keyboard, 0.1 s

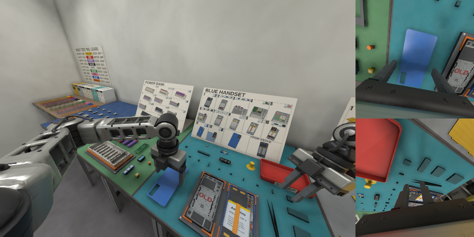R 339 357 216, -42 91 -6, 16 1 -99, 28. L -31 382 292, 0 100 1, 86 1 -52, 91. Base. Camera 422, 0 46 89, 100 0 0

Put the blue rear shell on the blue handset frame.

R> d4 r3 s26 i1 q6 l3
